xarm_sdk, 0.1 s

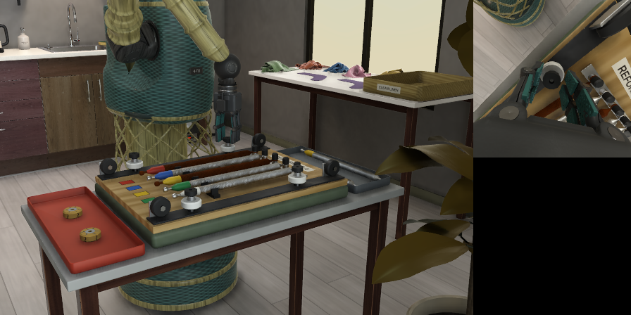R 562 -126 124, 0 -1 -100, 91 42 0, 42. Base. Camera 1875 -1136 556, -75 60 -29, 62 78 -1
arm.set_servo_cartesian([562.1, -125.8, 123.7, -179.8, 0.3, 115.1])
arm.set_gripper_position(321)
base.move(0.0, 0.0, 0.0)

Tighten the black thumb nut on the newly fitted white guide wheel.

arm.set_servo_cartesian([562.1, -125.0, 123.4, -179.8, 0.3, 141.6])
